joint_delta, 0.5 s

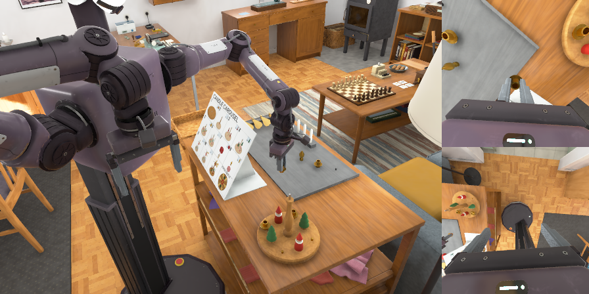R joints 163 47 -116 138 -75 54 -154, 293 -163 1242, 0 0 -100, -50 -87 0, 110. L joints 84 76 -112 104 -63 -8 -71, 388 394 884, 0 1 -100, -13 -99 -1, 18. Torso joints 815. Base. Camera 690 -514 1651, -43 70 -57, 88 47 -9

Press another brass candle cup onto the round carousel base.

R501500500499499501499500 L519359520589439476928483 B500500500
